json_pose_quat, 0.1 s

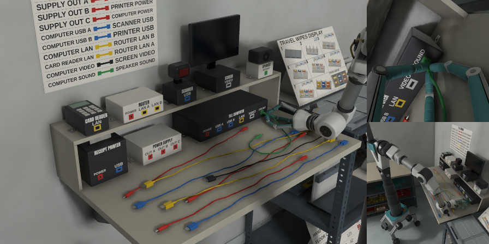R 415 -807 877, 87 -46 -17, -15 8 -99, 3, tips 0 -6 199, 5 7 199, -6 7 198. Base. Camera 107 860 1621, 35 -84 -42, -93 -38 -1
{"arm": {"position": [0.415, -0.807, 0.877], "rotation": [0.331, -0.396, 0.655, -0.553], "gripper": 0.003, "thumb": [0.000, -0.006, 0.199], "index": [0.005, 0.007, 0.199], "middle": [-0.006, 0.007, 0.198]}, "base": [0.000, 0.000, 0.000]}

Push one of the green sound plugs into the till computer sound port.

{"arm": {"position": [0.419, -0.808, 0.876], "rotation": [0.330, -0.396, 0.656, -0.551], "thumb": [0.000, 0.004, 0.196], "index": [-0.010, -0.005, 0.192], "middle": [0.012, -0.006, 0.189]}}
